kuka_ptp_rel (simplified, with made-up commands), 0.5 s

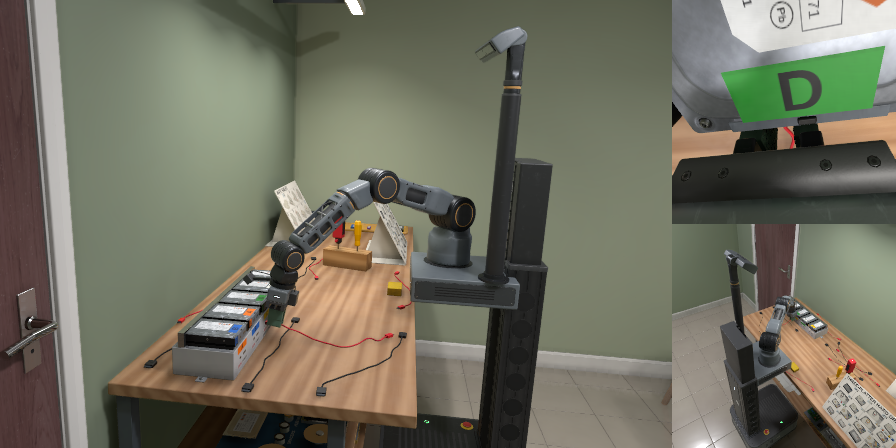R joints -39 65 63 -8 45 44, 547 370 48, 16 0 -99, 0 -100 0, 17. Torso joints 548. Base. Camera 218 1671 598, 13 -97 -20, -99 -14 3

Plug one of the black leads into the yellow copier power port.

PTP_REL {A1 -1.11, A2 -6.80, A3 5.08, A4 -1.30, A5 2.94, A6 10.78}
GRIP(36.6)
